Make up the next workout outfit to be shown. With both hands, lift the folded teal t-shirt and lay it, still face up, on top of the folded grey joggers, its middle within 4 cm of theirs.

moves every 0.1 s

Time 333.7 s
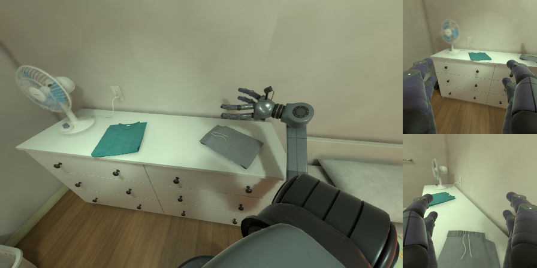C539 R541571397419507558558490581151t522413676i522587676m478587676r478413676e582636280 L358589229496507600600499504151t522588676i522412676m478412676r478588676e452638164

Rt500501500i500499500m500499500r500501500 Lt500499500i500501500m500501500r500499500
R495500501499501500500t500509500i500491500m500491500r500509500 L500500506t500491500i500509500m500509500r500491500
R488501502496502499500t500512500i500488500m500488500r500512500 L499501516499500499500t500488500i500512500m500512500r500488500
R478502503493503498500t500511500i500489500m500489500r500511500 L498501529498500498500t500489500i500511500m500511500r500489500
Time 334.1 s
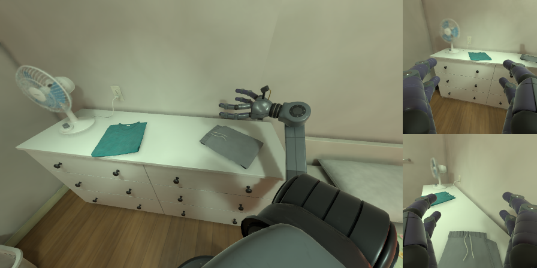C539 R537571398421510560559492580135t522423676i522577676m478577676r478423676e582636280 L357589234496508600600498504136t522578676i522422676m478422676r478578676e451638164

R470503504490504498500t500508499i500490499m500490499r500510499 L497501539497500497500t500492500i500511500m500511500r500489500
R464504505489505497500t500505500i500489500m500489500r500511500 L497503546496499496500t500495500i500511500m500511500r500489500
R460505506488505497500t500505500i500489500m500489500r500511500 L497503550496499496500t500495500i500511500m500511500r500489500
R458507507488505497500t500506500i500488500m500488500r500512500e510490521 L497503552497499497500t500494500i500511500m500511500r500489500
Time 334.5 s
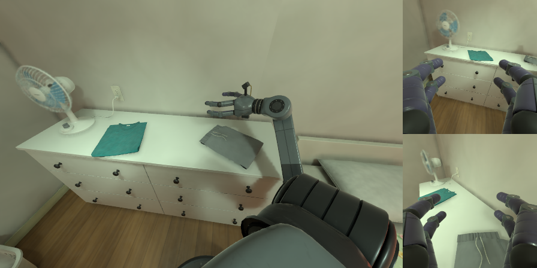C539 R521574400426524562565504576116t522430676i522565676m478565676r478435676e588632284 L356590254496514599600493505116t522570676i522435676m478435676r478565676e446638166

R458508507488505497500t500508500i500489500m500489500r500511500e508489525 L496503553497499497500t500493500i500511500m500511500r500489500
R458509506488505497500t500508500i500489500m500489500r500511500e507488528 L496504553496499497500t500492500i500511500m500511500r500489500
R458509506489505497500t500508500i500488500m500488500r500512500e504487531 L497504552496499497500t500492500i500512500m500512500r500488500
R458509506489505497500t500508500i500488500m500488500r500512500 L497505552497499497500t500491500i500512500m500512500r500488500
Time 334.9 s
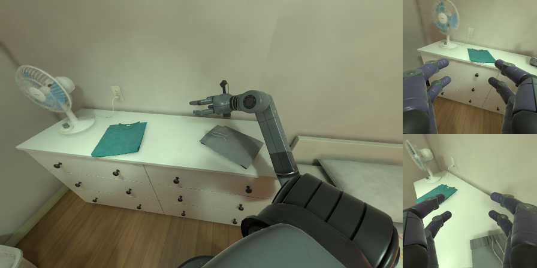C539 R503578403432538563571513569092t522440676i522551676m478551676r478449676e590627296 L355592278496519598599488506093t522560676i522448676m478448676r478552676e436638171

R459510506489505497500t500509500i500488500m500488500r500512500 L497505553497499497500t500491500i500512500m500512500r500488500e476499519
R459511507490505498500t500510500i500488500m500488500r500512500 L496506553497499497500t500491500i500512500m500512500r500488500e476499522
R459512507490504498500t500509500i500489500m500489500r500511500 L496506552497499497500t500491500i500511500m500511500r500489500e476498523
R459513506490504498500t500511500i500495500m500495500r500505500 L497506552497499497500t500489500i500505500m500505500r500495500e476497524
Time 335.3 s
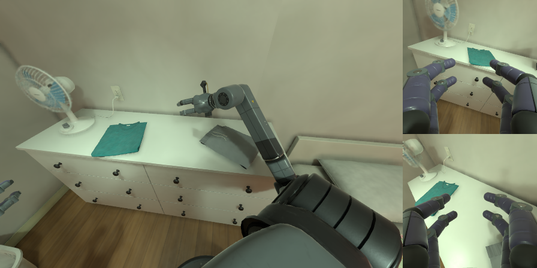C539 R485584406438550560576521561067t522451676i522538676m478538676r478462676e588620312 L353595301497524597598484507068t522549676i522461676m478461676r478538676e425638180

R460513506490504497500t500512500i500496500m500496500r500504500e478489533 L497506553497499497500t500488500i500505500m500505500r500495500e477496527
R460513507490504498500t500512500e472491531 L496507553497499497500t500488500e478495530
R459514507490504498500t500503499i500491498m500491498r500509498e468492527 L496507552497499497500t500497499i500509498m500509498r500491498e480494532
R459515506490504498500t500510497i500481495m500481495r500519495e465494524 L496508552497499497500t500489497i500520495m500520495r500480495e483493533
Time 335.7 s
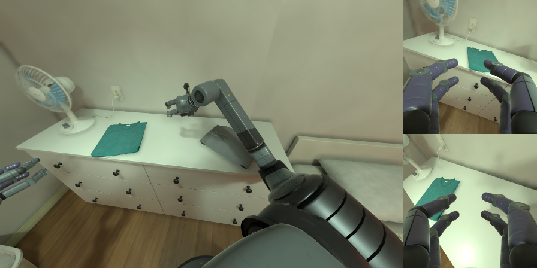C539 R467590409444561556581527552051t522462676i522532675m478532675r478468675e577616325 L352598324498529596598480509051t522538676i522468675m478468675r478532675e415635192

R460515506490504498500t500502500i500501500m500501500r500499500e462495521 L497508552497499497500t500498500i500499500m500499500r500501500e485492535
R460515506491504498500e461496518 L497509552497499497500e486491536
R460516506491504498500e460495515 L497509552497499497500e488490537
R461517506491503498500i500505501m500505501r500495501e459495512 L496510552497499498500i500495501m500495501e490488538
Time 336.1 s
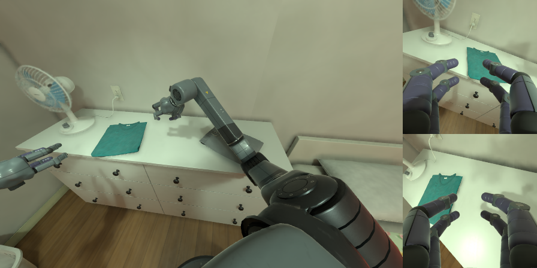C539 R450598412450571550585531543050t522465676i522535676m478535676r478465676e560613333 L350602347498533594596476510051t522535676i522466676m478466676r478534676e409631208

R461517506491503498500 L496510552498499498500e492486539
R461518506491504498500 L497511552498500497500e494484539
R461519506491504498500e467486511 L497512552497499497500e494482540
R462520506490504498500e471482512 L497513552497499497500e495480540
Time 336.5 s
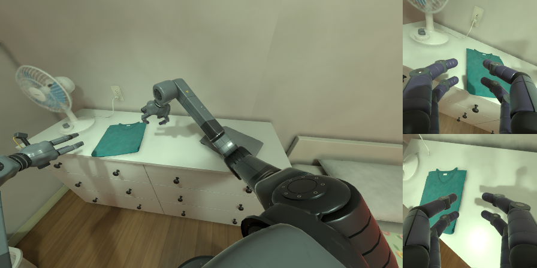C539 R433607415455579542589533533051t522465676i522535676m478535676r478465676e543609338 L349608370500537593595472511051t522535676i522465676m478465676r478535676e406624226

R463521507490504498500e472479512 L497514551497499497500e497478540
R463522506491504499500e471479510 L497516550497499497500e498474540
R464523506491504499500e472478508 L496518550497499497500e498470540
R468523505491504499500e472479506 L496519546497498497500
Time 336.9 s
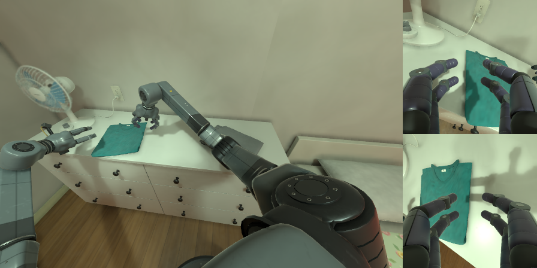C539 R418617417460586532591534522051t522465676i522535676m478535676r478465676e530599342 L347615392502541591594468513051t522535676i522465676m478465676r478535676e404612244

R474522505492504499500 L498520539497498498500
R480519503494503499500 L499518530498499499500
R486516501496501499500 L500515521498499499500
R492510501498501500500e493494501 L500511512
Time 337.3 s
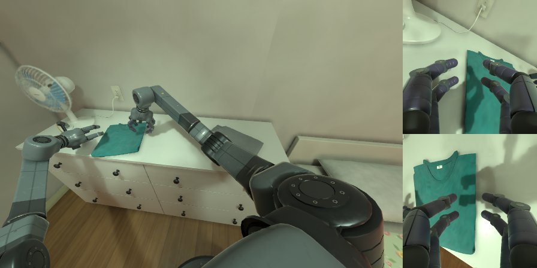C539 R410625418463589526593534516051t522465676i522535676m478535676r478465676e519593342 L347623404502544590593466515051t522535676i522465676m478465676r478535676e404600255

R497504500
hold
L500499499500500500500
hold
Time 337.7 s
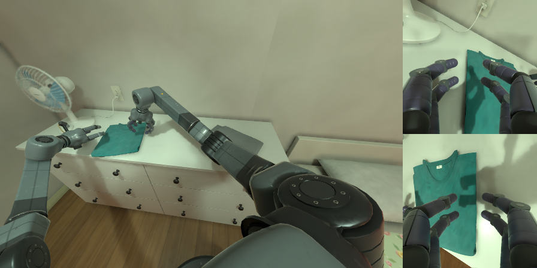C539 R409626418463589526593534515051t522465676i522535676m478535676r478465676e519593343 L346623404502544590593466515051t522535676i522465676m478465676r478535676e404598256

Rt500501500i500499500m500499500r500501500 Lt500499500i500501500m500501500r500499500
R501499499t500502499i500496499m500496499r500504499 L500500499t500497499i500504499m500504499r500497499
R502498497t500507499i500489498m500489498r500511498 L501499497t500493498i500510498m500510498r500490498
R502498495t500503499i500496499m500496499r500504499 L502498495t500497499i500504499m500504499r500496499
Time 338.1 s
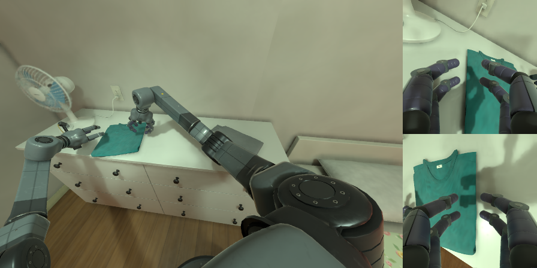C539 R410625418463589526593534515041t522469675i522529675m478529675r478471675e520593343 L347623404501544590593466515041t522531675i522470675m478470675r478530675e404599256

R502499495t500507499i500491498m500491498r500509498 L503498495t500493499i500509498m500509498r500491498
R503499495t500497501i500505501m500505501r500495501 L503499495t500502501i500496501m500496501r500504501
R503500495t500497501 L503501496t500503501
R502502496 L503501496501501500500r500506502
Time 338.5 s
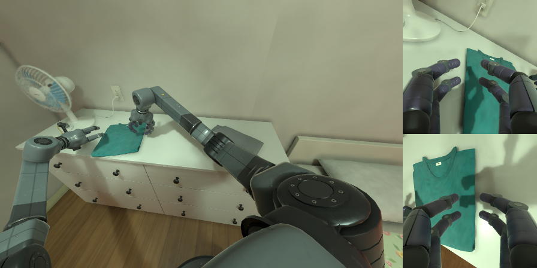C539 R411625415463589527593534515044t522468676i522531675m478531675r478469675e522595343 L348623402502544590593466515043t522532675i522469675m478469675r478531675e404603254

R502503496 L503503496i500497501m500497501
R502504497 L501504497
R501504498 L501504499
R500505499 L500505500
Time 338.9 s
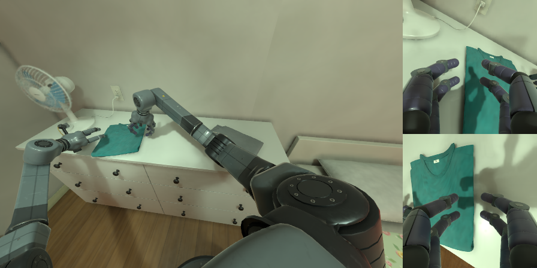C539 R412627414463589526593534515046t522467676i522533676m478533676r478467676e523596342 L348625401502544590593466514046t522533676i522467676m478467676r478533676e405605252

R500506500 L500506500
R500506500 L500505500
R500505500 L501505500
R500505500 L501505500
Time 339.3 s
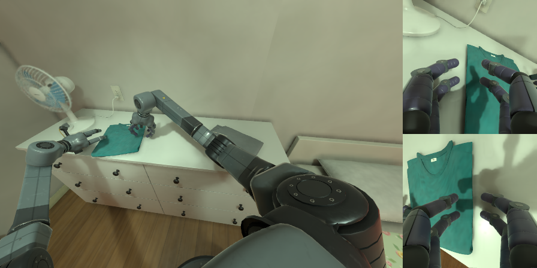C539 R412630415463589526593534515046t522467676i522533676m478533676r478467676e523597342 L348627401502544590593466514046t522533676i522467676m478467676r478533676e405605252

R500505499 L500506500
R500505499 L500505500
R500505500 L500505499
R500507500m500501501 L500506499
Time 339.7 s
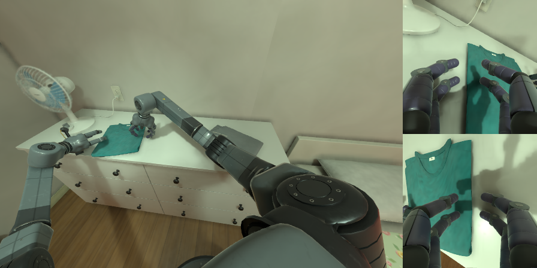C539 R411631415463589526593534515046t522467676i522533676m478531675r478467676e523598342 L348629401502543590593466514046t522533676i522467676m478468676r478533676e405605253

R500509500 L500509500
R499500500 L500501501
Rm500504502 Lm500498500
Rm500504502 Lm500498500
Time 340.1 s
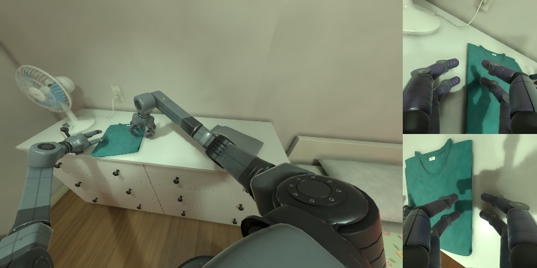C539 R412631414463589526593534515046t522467676i522533676m478531676r478467676e524597342 L348629401502544590593466514046t522533676i522467676m478469675r478533676e405605252

Rm500503501
Rm500503501 L500500500m500497501
hold
R497502500m500504501 L503501500m500497501
R490502498 L510501501
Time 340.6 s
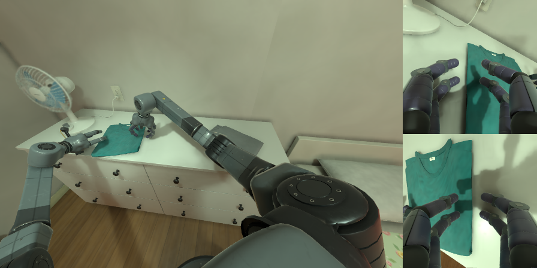C539 R411631415463589526593534515046t522467676i522533676m478532676r478467676e523597342 L349629401502544590593466514046t522533676i522467676m478467676r478533676e405605252

R485503497m500504501 L514502502
R486504498 L512502503
R490499499 L509498502
R493488500 L508487502m500502499
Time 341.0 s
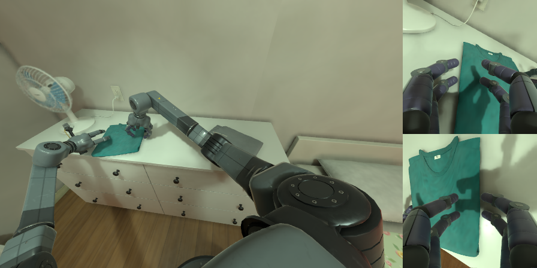C539 R406630414464589526593533515046t522467676i522533676m478538677r478467676e519595342 L353628401501544590593467515046t522533676i522467676m478461677r478533676e407608251

R492477500500500502500m500497500 L508476503500500498500m500506499
R489469498500500504500m500492499 L511468503500500497500m500509498
R486469496500500506500m500489498 L516468502501501494500m500512498e502497504
R483473497499500510500m500486498 L518474503502501489500m500514498
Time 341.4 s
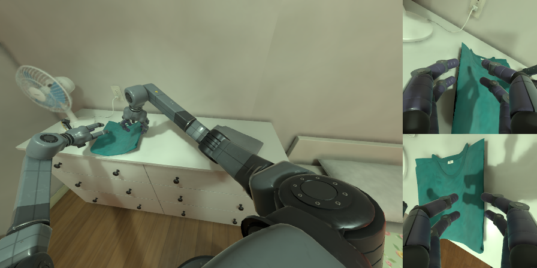C539 R403619413460588526592537515046t522467676i522533676m478544677r478467676e516590343 L357616402503543590592463515046t522533676i522467676m478458677r478533676e406607251

R482480497497501515500m500484497e500509496 L517483504502501485500m500516498
R484489497496501518500m500483498e506520493 L515490503502501482500m500516498
R486495498497500520500m500485498e511526491 L512496503502501480500m500513498
R491498499497500521500m500493500 L508500502502500479500
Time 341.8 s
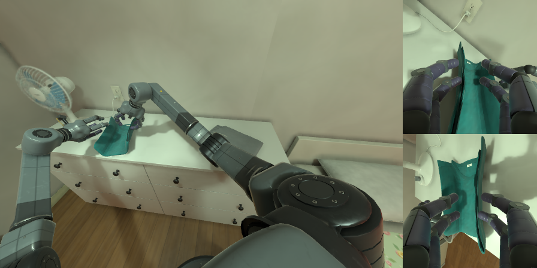C539 R396611412441577522581558513046t522467676i522533676m478526674r478467676e518596341 L363609403513538592581442512046t522533676i522467676m478474674r478533676e408606254

R495498500497500521500m500499501 L505500501503500479500m500501500
R499498500497500520500m500501501 L501497500504500480500m500498501
R501498500498501517500m500506501 L500498500503500484500m500494501
R501500501499501510500m500507501 L500499500502500491500m500493501
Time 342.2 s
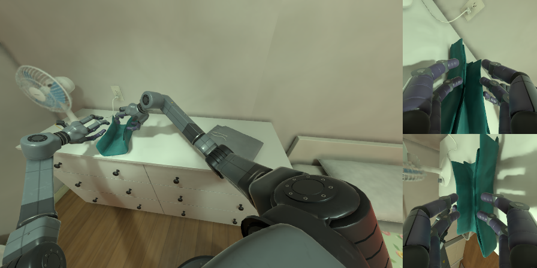C539 R394610411422559520562578510046t522467676i522533676m478526675r478467676e524607336 L364608403523529593561421509046t522533676i522467676m478473675r478533676e409605256

Lm500494501
L499500500500500500500m500496501
R501500499
Rm500501500
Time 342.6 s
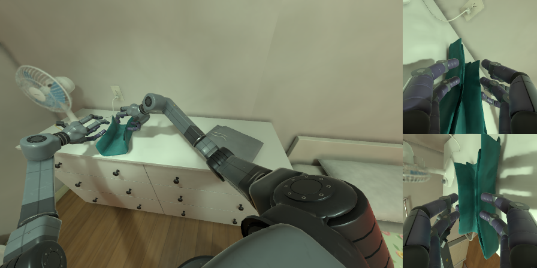C539 R395610412420557520559580510046t522467676i522533676m478532676r478467676e525608335 L364608403524528593559420509046t522533676i522467676m478468676r478533676e409605256

hold
R501502501500500498500t500504500i500496500m500496500r500504500 L499503499499500503500t500496500i500505500m500505500r500495500
R506509502501500493500 L495510498498500508500
R509516502502500487500t500504500i500496500r500504500 L494517498498500513500t500496500i500505500m500505500r500495500
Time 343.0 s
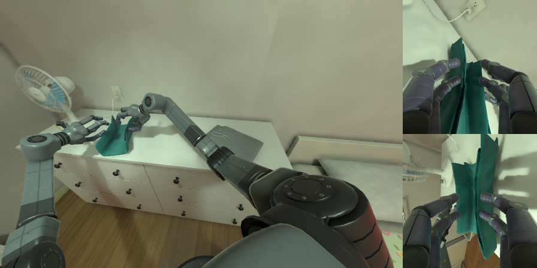C539 R396612412423560520563577510041t522470676i522530676m478530676r478470676e525607336 L363610403522530593563423510040t522530676i522470676m478471676r478530676e409605255

R506520501502500484500t500504500i500496500m500496500r500504500 L497523499498500516500t500496500i500505500m500505500r500495500
R501518500502500482500t500504500i500496500m500496500r500504500 L501523500497500518500t500496500i500505500m500505500r500495500e505510495
R499513499503500482500t500504500i500496500m500496500r500504500 L503518501497500518500t500496500i500505500m500505500r500495500
R498507499503500484500t500504500i500496500m500496500r500504500 L504512501497500516500t500496500i500505500m500505500r500495500
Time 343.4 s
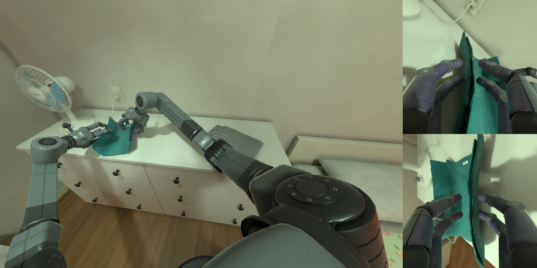C539 R398620412441577523580558513032t522475676i522526676m478526676r478474676e521600340 L363620403513539591581443513030t522525676i522476676m478476676r478524676e410608253

R500504500502500488500t500504500i500496500m500496500r500504500 L502506500498500512500t500496500i500505500m500505500r500495500
R502501500501500492500t500504500i500496500m500496500r500504500 L500502499499500507500t500496500i500505500m500505500r500495500
R503501500t500504500i500496500m500496500r500504500 L499502499t500496500i500505500m500505500r500495500
R502501500t500504500i500496500m500495500r500504500 L498501500t500496501i500506500m500505500r500495500
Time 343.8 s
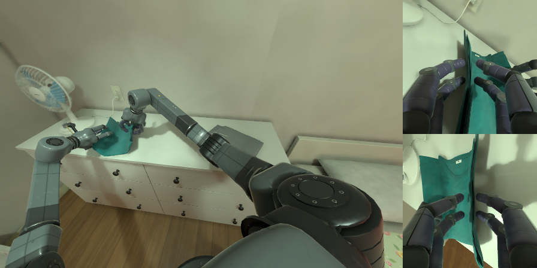C539 R399621412451584524587547514023t522480676i522522676m478522676r478478676e518595341 L363622403508542590587453514020t522520675i522481676m478481676r478519676e410610252

R502501500t500504500i500496500m500495500r500504500 L498501500t500496501i500506500m500505500r500495500
Rt500504500i500496500m500495500r500504500 Lt500496501i500500499m500501500r500500499
R501500500t500504500i500496500m500495500r500504500 Lt500497499i500505498m500505498r500495498
Rt500499500i500501500m500500499r500504500 Lt500490495i500517493m500517493r500483493
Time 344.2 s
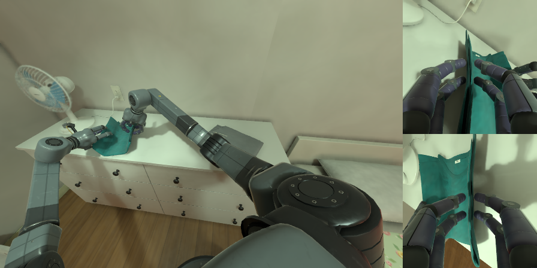C539 R399622413451584524587547514016t522483676i522519676m478518676r478482676e518595341 L362622403508542591587453514016t522517677i522482676m478483677r478518676e409609252

Rt500502499i500497499m500496498r500503499 Lt500483492i500529487m500528487r500473488
Rt500510496i500485494m500484494r500513495 Lt500480490i500532484m500531484r500469485
R500497499t500518492i500474488m500473488r500524488 L500497499i500530485m500530485
R500491499t500521491i500470486m500469486r500529486e497499499 L499490499m500529485
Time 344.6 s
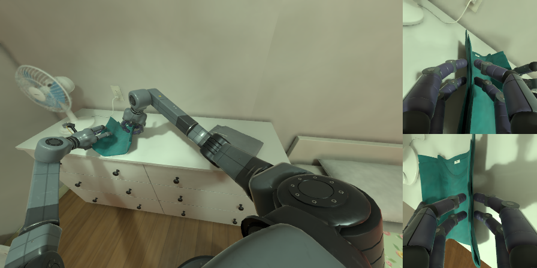C539 R399622412451584524587547514013t522484675i522517675m478516675r478484675e518595341 L362622403508542590587453514012t522516675i522485676m478485676r478516676e409609252

R500482499i500472487m500471486 L499480500
R500471499500501499500r500528486 L500470500
R501461499t500519491 L500460499
R501451499 L500451499e494489503
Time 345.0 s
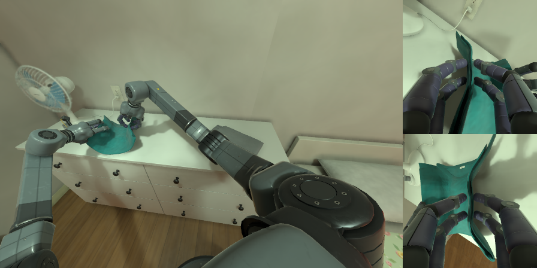C539 R399610412451584525587547513012t522485675i522517675m478516675r478484675e516591343 L362610403508542590587453514012t522516675i522485676m478485676r478516676e407606252

R507449499500501500500 L506449499e496489506
R520453497500502500500 L519453499501502501500
R534463495500503500500e519500507 L532463499500503501500
R545476493500504500500e529510506 L543475500500504500500
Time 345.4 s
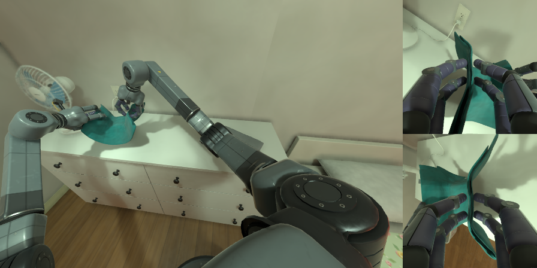C539 R407590411451583527587547511012t522485675i522517675m478516675r478485675e520586346 L370591402510542590588453512012t522516675i522485676m478485676r478516676e406604254

R551487492499505499500e536515504 L549486500500505500500
R553496492499506499500 L551496499500506500500
R553499491499506499500 L552500499501506500500
R554501490499505499500 L552500499501506500500e516513499
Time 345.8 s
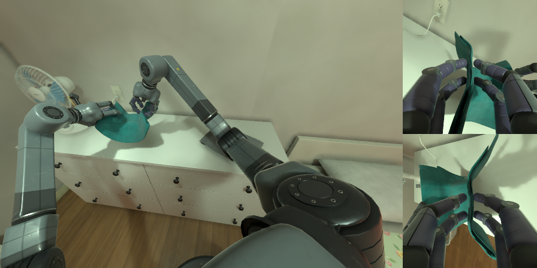C539 R430586407454583531588547504012t522485675i522517675m478516675r478485675e538593347 L392587402517541589588453505012t522516675i522485676m478485676r478516675e411609253

R554500491499505499500 L553500499500506500500e517511501
R554501491499506499500 L553500499500506500500e516510501
R554501491499505499500e541510492 L553501499500506500500e515510501
R554501491499505499500e542508490 L552501499500506499500e515508502
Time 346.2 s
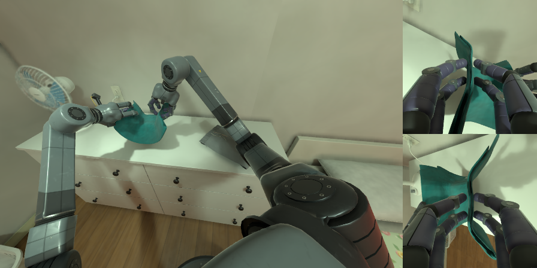C539 R453586404456583534588548497012t522485675i522517675m478516675r478485675e557598344 L415587401525542587588454497012t522516675i522485676m478485676r478516675e417613254

R554501491499506499500e543505488 L553499500500506500500e516507503
R554500491499506499500e543503486 L553500499500506500500e516506503
R554500491499505499500e543502484 L553500499500506500500e516505503
R553500491499505499500 L553500499500506500500e516504503
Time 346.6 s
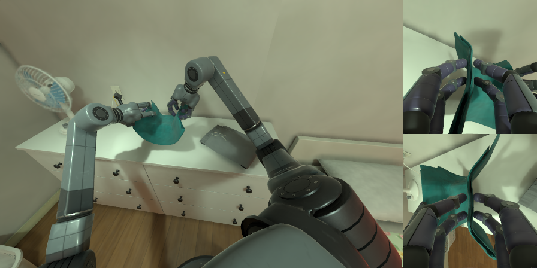C539 R477586400459583538587548489012t522485675i522517675m478516675r478484675e576600338 L439587401532542585588453489012t522516675i522485676m478485676r478516675e424616255

R553501491499506499500e550491479 L552500499500505500500e515503504
R551501491499505499500e549488477 L550499499500505500500e504499503
R549500491499505499500e537498476 L550499499500505500500e500497504
R549500491499505499500e524510473 L549499499501506500500e503497505
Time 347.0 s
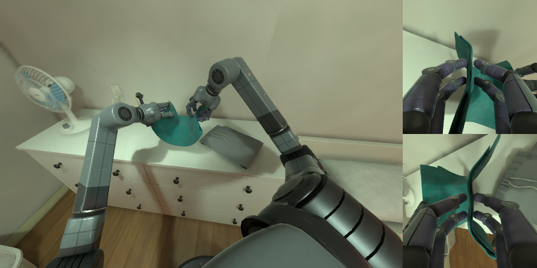C539 R500586396462583541586548482012t522485675i522517675m478516675r478485675e595599327 L462587401539542582587454483012t522516675i522485676m478485676r478516675e428616257

R551500491499505499500e517517472 L551500500501506499500e501494506
R553500491499506499500e512519471 L553500500500505499500
R553501490499506499500e508519472 L554500499500506500500e503491510
R553501490499505499500e509515473 L554499499500506500500e502489511
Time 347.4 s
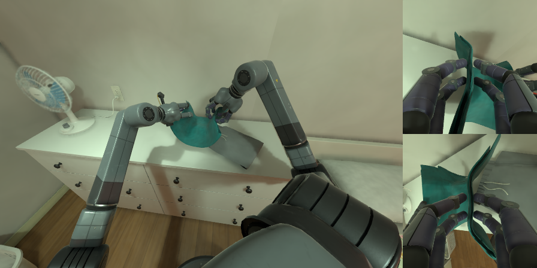C539 R523587392466583544584548475012t522485675i522517675m478516675r478484675e601608314 L485587400546542578585453475012t522516675i522485676m478485676r478516675e429613260

R552501491499505499500e519504470 L552500499500505500500e501487512
R552501491499506499500e527494467 L553500499501505500500e505487512
R552501491499506499500e529490464 L553500499501506500500e505485514
R552502491499505499500e527489462 L553501499500506499500e506482515
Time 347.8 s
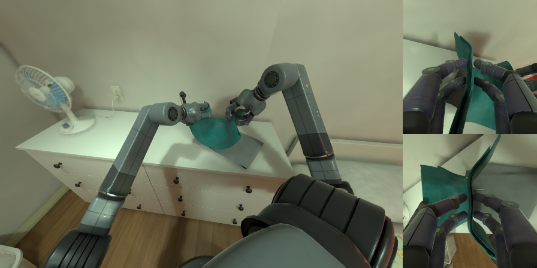C539 R546587389470583547581548467012t522485675i522517675m478516675r478484675e611608299 L509587400553542574583454468012t522516675i522485676m478485676r478516675e431606266

R550506492499505499500e522491461 L551505499500505499500e506482514
R545516493499504499500e510503461 L546517500501504500500e511491509
R537528493499504499500 L538528500501504500500e509497505
R522537496 L522537500e502502500
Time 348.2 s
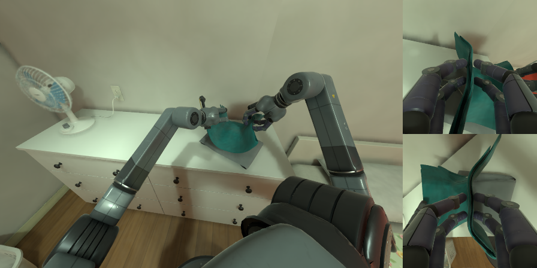C539 R566594386474583549579547461012t522485675i522517675m478516675r478484675e615610282 L530594400558541570580453462012t522516675i522485676m478485676r478516675e434601271

R508541498 L507542500
R501537500 L499539501
R500529500 L499529501
R500520499 L499519500
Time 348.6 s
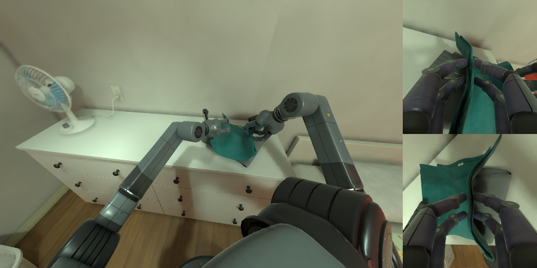C539 R568609385474584548579547461012t522485675i522517675m478516675r478484675e612615271 L532610399559542570579453461012t522516675i522485676m478485676r478516675e435605268

R499512498m500471485r500527487 L498512500i500530484r500471486
R499506499 L498506500
hold
hold
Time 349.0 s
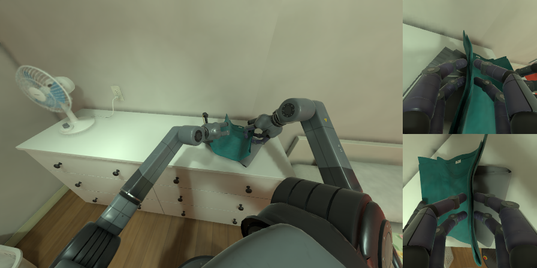C539 R568612385475583549579547461012t522485675i522517675m478516675r478484675e612616269 L532613400559541570579453461012t522516675i522485676m478485676r478516675e435607267

hold
R500501500500499502500t500514494i500480491m500479490r500520491 L498499500499500499500t500486494i500522490m500521490r500479491
R502502501501499504500t500504499i500494498m500494498r500506498 L496499501498500497500t500496499i500507498m500506498r500494498
R505504499503500509500t500499500i500501500m500501500r500499500 L493501502496500492500t500501500i500499500m500499500r500501500
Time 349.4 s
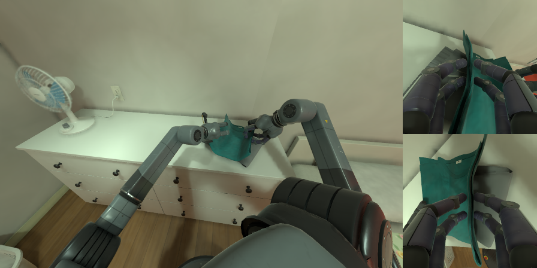C539 R568612386472582550578550462013t522485675i522517675m478516676r478484675e610617268 L531613400560541569578451462013t522516675i522484676m478485676r478517676e435607267

R509505497505500513500t500498500i500502500m500502500r500498500 L491502504494500487500t500502500i500498500m500498500r500502500
R512504494507500515500t500497500i500503500m500503500r500497500 L489503505493500485500t500503500i500497500m500497500r500502500
R513502493508500516500t500496500i500504500m500504500r500496500 L488501505493500485500t500504500i500496500m500495500r500503500
R512503494507500514500t500487500i500513500m500513500r500486500 L485499507494500487500t500513500i500485499m500486500r500513500
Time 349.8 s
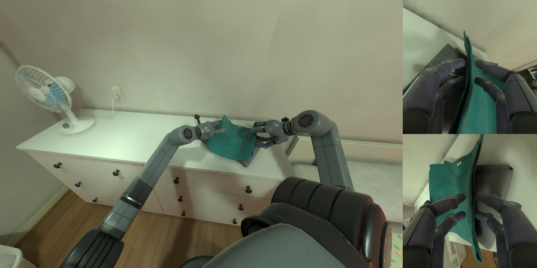C539 R572614384455569557565569468020t522481676i522521676m478520676r478480675e600625257 L527614401568535565566432468020t522520676i522480677m478481676r478520676e438611264

R511504494505500511500t500479500i500521500m500520500r500479500 L483497508495500489500t500520500i500478499m500479500r500521499
R514502493503500506500t500476500i500523500m500523500r500476500 L482497509t500523500i500476499m500476500r500524500
R518498491i500516500m500517500 L480497510i500484500r500516500
R521495489499500498500i500508500r500491500 L478494510501500502500
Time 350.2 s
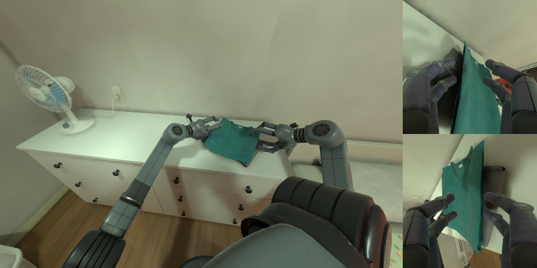C539 R579614380449561560558577472067t522457676i522543676m478542676r478457676e594628251 L519612405571531563558424471067t522543676i522457676m478458676r478543676e438610265

R522492489497500494500 L478492509503500505500r500503500e493492504
R516484490495500491500 L484484501504499509500e487493502
R509477491494500489500 L491477492505499512500e479492500
R503471490493500487500 L493470483507500513500
